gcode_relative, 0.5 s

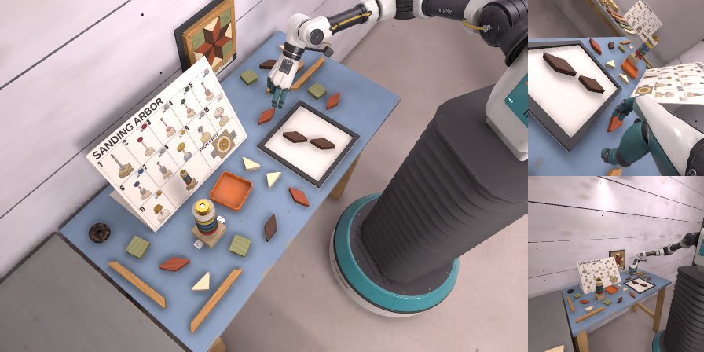R 404 -478 66, 5 -5 -100, 74 67 0, 61, tips 15 9 124, 24 85 125, 7 84 125, -9 40 66, -22 39 60. Base. Camera 810 260 1051, -21 -43 -88, -92 38 3

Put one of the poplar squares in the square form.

G91 G1 X34.8 Y-105.4 Z-1.9 A-1.8 B-1.9 C-17.7 S60.9
